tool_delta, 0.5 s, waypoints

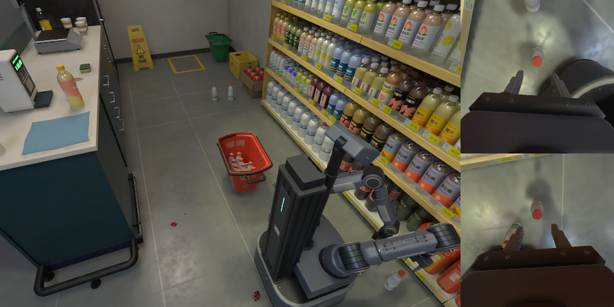R 981 1361 645, 0 100 0, 31 0 -95, 58. L 829 1362 738, 0 100 0, -66 0 -75, 58. Base. Camera 1664, 0 66 75, 100 0 0

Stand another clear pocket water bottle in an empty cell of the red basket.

R501501607500500500500 L499500605500500500500 B500500500
